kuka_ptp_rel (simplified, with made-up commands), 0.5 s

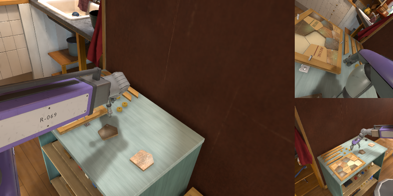R joints -29 75 59 38 -56 -72, 509 369 80, 1 3 -100, 11 99 4, 89, tips 15 -5 122, 23 99 121, 7 100 123, -9 32 78, -18 32 70. Torso joints 696. Base. Camera 215 -376 719, 46 67 -58, 86 -50 10

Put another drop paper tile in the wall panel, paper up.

PTP_REL {A1 2.62, A2 1.33, A3 44.1, A4 -4.63, A5 -31.97, A6 -38.78}
GRIP(88.9)
